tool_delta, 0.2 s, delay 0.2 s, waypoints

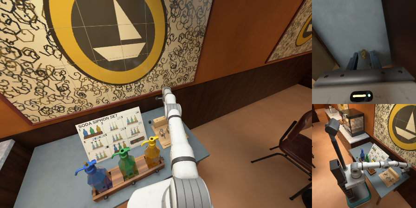R 94 798 852, 0 100 1, -17 -1 98, 34. Base. Camera 1578, 0 65 76, 100 0 0

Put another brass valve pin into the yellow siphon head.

R499500501500501500473 B500500500
